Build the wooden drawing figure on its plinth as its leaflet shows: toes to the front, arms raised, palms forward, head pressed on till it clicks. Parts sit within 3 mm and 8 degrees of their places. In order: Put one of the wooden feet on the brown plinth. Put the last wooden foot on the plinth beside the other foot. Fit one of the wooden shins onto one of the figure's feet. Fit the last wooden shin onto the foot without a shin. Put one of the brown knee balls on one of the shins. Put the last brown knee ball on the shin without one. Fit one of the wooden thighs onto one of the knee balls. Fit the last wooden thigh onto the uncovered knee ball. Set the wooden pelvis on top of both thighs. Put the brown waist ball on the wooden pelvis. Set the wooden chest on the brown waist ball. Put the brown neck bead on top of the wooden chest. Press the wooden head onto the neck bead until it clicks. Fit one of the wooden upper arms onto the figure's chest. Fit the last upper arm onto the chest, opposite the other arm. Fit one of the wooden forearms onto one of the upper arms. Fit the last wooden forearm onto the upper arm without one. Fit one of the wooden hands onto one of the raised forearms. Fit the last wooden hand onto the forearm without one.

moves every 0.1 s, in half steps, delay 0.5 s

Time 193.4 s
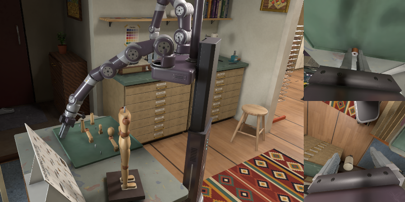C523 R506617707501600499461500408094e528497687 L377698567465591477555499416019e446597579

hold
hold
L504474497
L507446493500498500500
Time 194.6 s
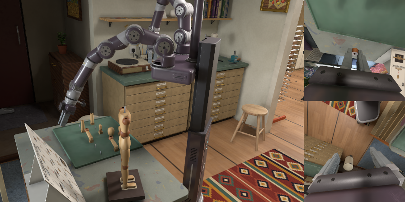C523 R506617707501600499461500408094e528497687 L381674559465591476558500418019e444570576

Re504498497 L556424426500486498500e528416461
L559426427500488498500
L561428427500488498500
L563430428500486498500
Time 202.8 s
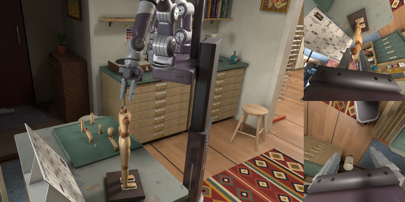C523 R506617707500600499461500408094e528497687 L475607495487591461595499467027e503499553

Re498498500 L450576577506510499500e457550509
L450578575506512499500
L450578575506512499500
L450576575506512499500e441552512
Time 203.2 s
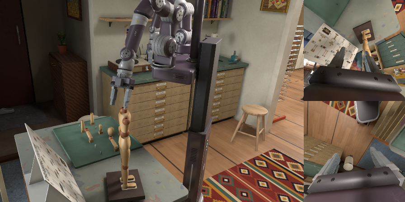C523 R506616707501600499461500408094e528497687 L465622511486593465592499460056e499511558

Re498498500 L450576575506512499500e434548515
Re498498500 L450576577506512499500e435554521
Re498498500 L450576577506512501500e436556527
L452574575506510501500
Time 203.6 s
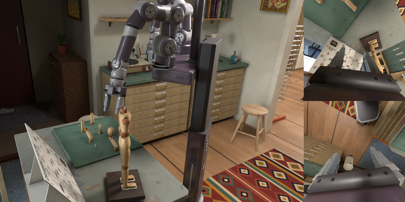C523 R506616707500600499461500408094e528497687 L455638526486594469589498454056e490523561

L452576575506510499500
L452574575506512499500
L454572573506512499500
L458564564506510499500
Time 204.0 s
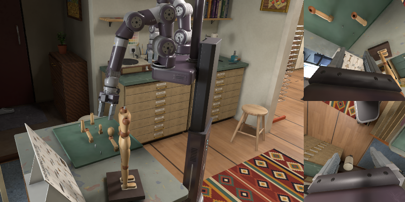C523 R506617707500600499461500408094e527496688 L444653541486595473585498447056e477534564

L465554555504508499500
L474538539504506501500
L482526527502504502500
L492514514
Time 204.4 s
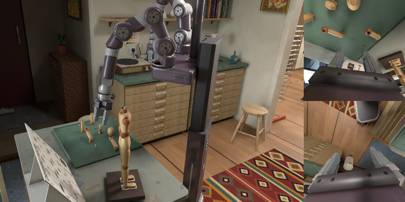C523 R506617707500600499461500408094e527496688 L434669556486596477581498441056e464548572

hold
hold
hold
hold
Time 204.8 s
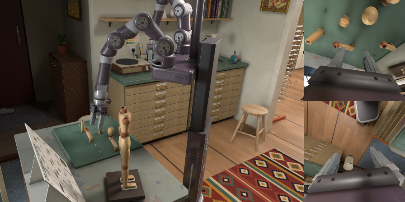C523 R505617707500600499461500408094e527496688 L426680567486597480578498437056e456558578

hold
hold
L504502497
hold
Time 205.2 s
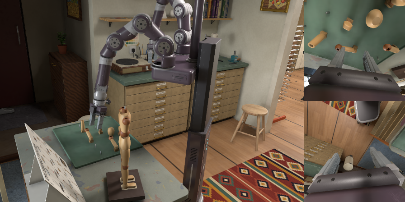C523 R506617707500600499461500408094e527496688 L425682569486597481577499437056e455560579

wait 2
B496501500
B483502499
B468504498
B456506498
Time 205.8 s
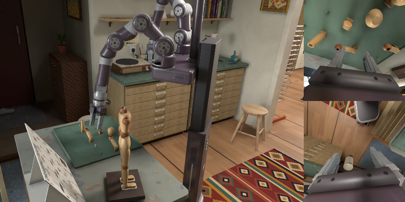C523 R506617707501600499461500408094e527496688 L425682569486597481577499437056e455560579

B453507498
B459506498
B473504499
hold
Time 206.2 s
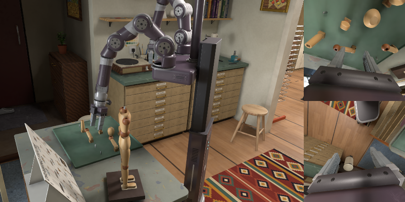C523 R508617706501600499461499408094e529496687 L428682568486597480577498436056e458560578

hold
hold
hold
hold
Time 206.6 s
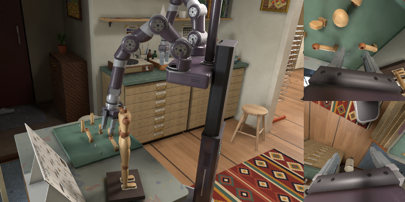C523 R528616695500600500461500408094e545496677 L446681557485597481577500436056e473560569

hold
hold
hold
hold
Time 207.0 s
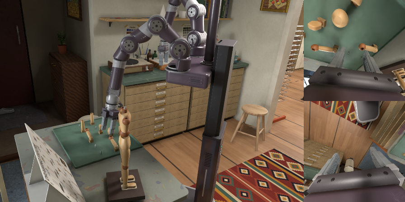C523 R525617696501600499461499408094e547496676 L444682558486597481577498436056e475560568

hold
L502500522502502500500
L502498548502506500500
L503498575504508497500
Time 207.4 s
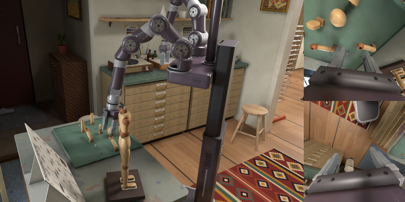C523 R527616695500600499461500408094e548496676 L446681557485597481577499436056e475560568

L503498587504508497500
L504506581504508497500
L504514562504508497500
L504518534
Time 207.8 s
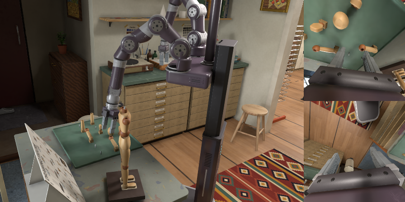C523 R526617695501600499461500408094e548496676 L445682561486597482576499435056e475560569

L504518511
L502514500
L502512498
L500508500
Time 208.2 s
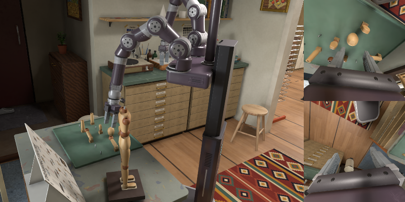C523 R526617696501600499461500408094e547496676 L445682577486598484572499431056e474559580

hold
hold
hold
L504502497
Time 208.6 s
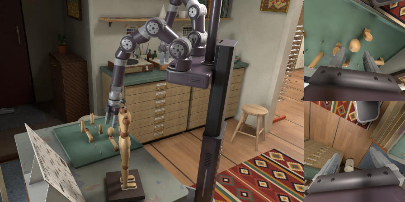C523 R526617695500600499461500408094e548496676 L445685580487598485571499430056e473562583

hold
hold
hold
L502520500
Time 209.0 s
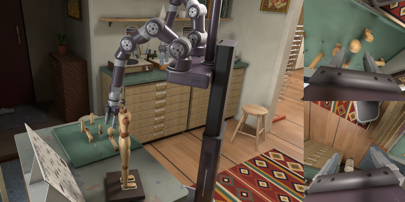C523 R526617695501600499461499408094e548496676 L445686580487598485571499430056e473563583

L502536500
L502546498
L502544498500500502500
L502536500
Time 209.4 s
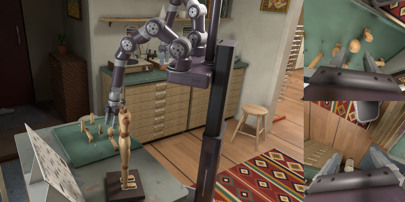C523 R526617695500600499461500408094e548496676 L445686580487598485571499430056e473563583

L502526500
L502514500
hold
hold
